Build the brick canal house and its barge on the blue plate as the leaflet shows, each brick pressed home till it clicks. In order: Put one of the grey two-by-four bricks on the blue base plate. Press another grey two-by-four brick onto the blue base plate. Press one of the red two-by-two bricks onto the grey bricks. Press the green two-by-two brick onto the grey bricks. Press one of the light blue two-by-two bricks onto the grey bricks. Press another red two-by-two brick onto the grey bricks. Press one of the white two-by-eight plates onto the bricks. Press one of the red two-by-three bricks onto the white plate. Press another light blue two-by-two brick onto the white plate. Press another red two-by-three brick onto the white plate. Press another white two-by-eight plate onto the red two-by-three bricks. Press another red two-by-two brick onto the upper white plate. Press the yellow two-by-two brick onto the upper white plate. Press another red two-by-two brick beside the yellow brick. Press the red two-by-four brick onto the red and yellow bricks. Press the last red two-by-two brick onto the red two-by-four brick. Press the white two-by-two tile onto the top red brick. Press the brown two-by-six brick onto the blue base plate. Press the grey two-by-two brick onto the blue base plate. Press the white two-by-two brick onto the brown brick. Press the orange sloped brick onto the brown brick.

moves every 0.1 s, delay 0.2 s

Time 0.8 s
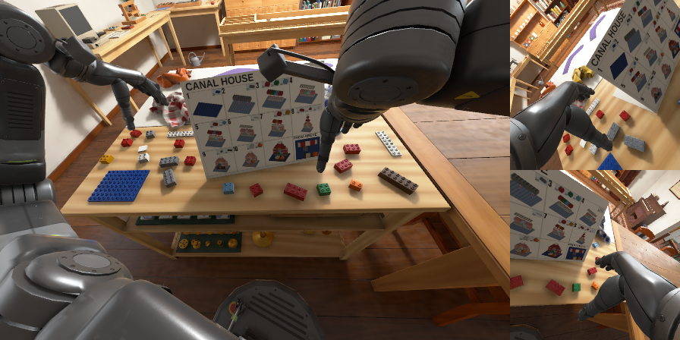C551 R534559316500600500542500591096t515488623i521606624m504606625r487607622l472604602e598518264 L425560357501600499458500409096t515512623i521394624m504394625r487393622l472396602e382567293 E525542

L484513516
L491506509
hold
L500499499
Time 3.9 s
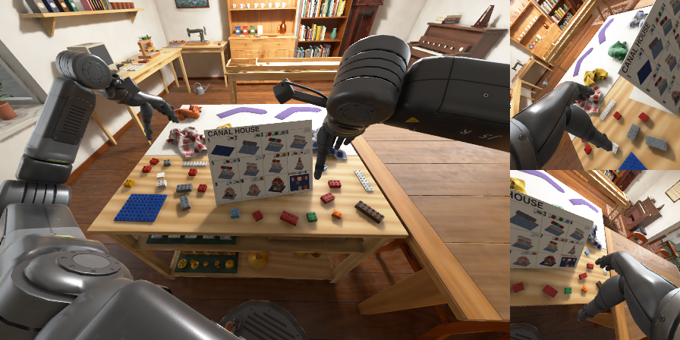C545 R542564330500600499542500591096t515488623i521606624m504606625r487607622l472604602e602523271 L425571379500600500458500409096t515512623i521394624m504394625r487393622l472396602e388569303 E525542

hold
B500500502
B500499509
B500496520
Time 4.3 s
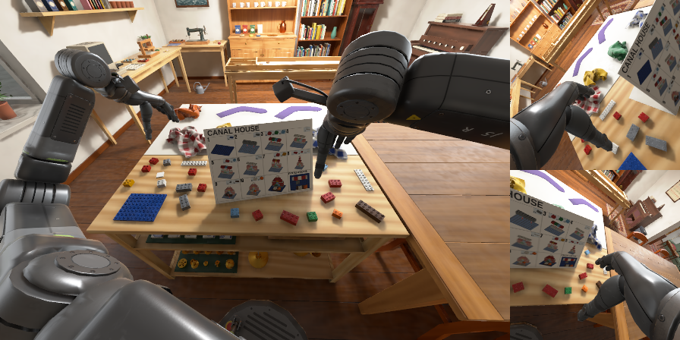C545 R541564330500600500542500591096t515488623i521606624m504606625r487607622l472604602e602522271 L425570379500600500458500409096t515512623i521394624m504394625r487393622l472396602e387569303 E525542

B500494532
B501493543
L501497498 B501491553
B501490561
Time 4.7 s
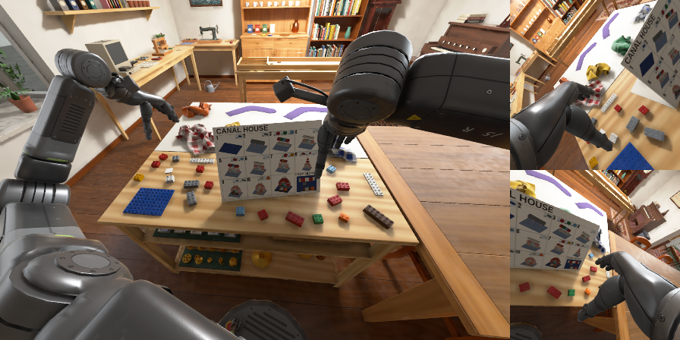C545 R542563330500600500542500591096t515488623i521606624m504606625r487607622l472604602e602522271 L425570379500600500458500409096t515512623i521394624m504394625r487393622l472396602e387569303 E525542

B501489567
B502488572
B502487576
B501487577
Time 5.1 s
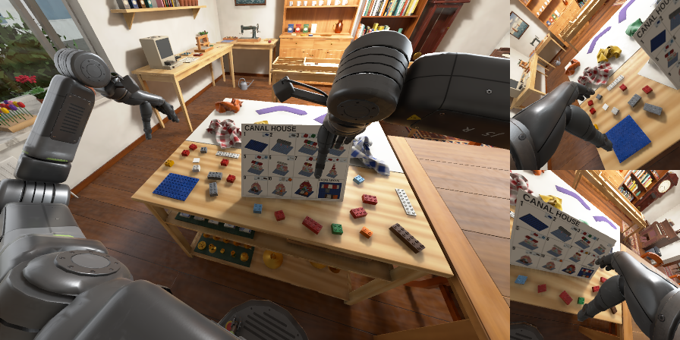C545 R542563330500600500542500591096t515488623i521606624m504606625r487607622l472604602e602522271 L425570379500600500458500409096t515512623i521394624m504394625r487393622l472396602e388569303 E525542

B501487576
B501488575
B502489570
B501490563
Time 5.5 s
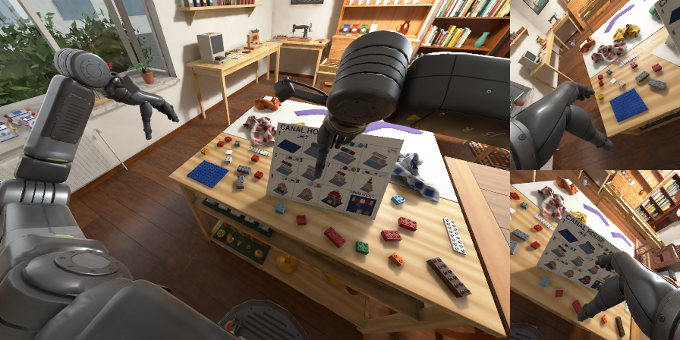C545 R541563330500600500542500591096t515488623i521606624m504606625r487607622l472604602e602522271 L425570379500600500458500409096t515512623i521394624m504394625r487393622l472396602e387569303 E525542

B501490555
B501492545
B501494536
B500496525
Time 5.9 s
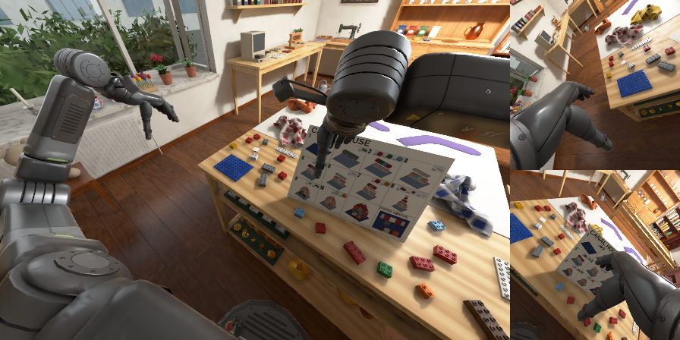C545 R541563330500600500542500591096t515488623i521606624m504606625r487607622l472604602e602522271 L425570379500600500458500409096t515512623i521394624m504394625r487393622l472396602e387569303 E525542

B500498512
hold
hold
hold
